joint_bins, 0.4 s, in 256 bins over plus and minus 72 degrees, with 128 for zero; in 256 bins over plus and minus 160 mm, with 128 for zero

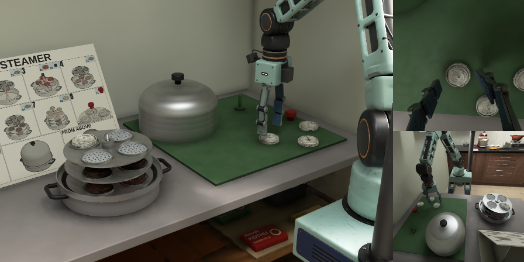R joints 36 30 24 100 -15 53 -25, 506 -149 60, 0 1 -100, 32 -95 0, 72. Torso joints 212. Base. Camera -507 824 636, 75 -54 -40, -58 -81 0

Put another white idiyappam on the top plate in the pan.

129 132 129 130 124 123 131 133 128 128 128 128
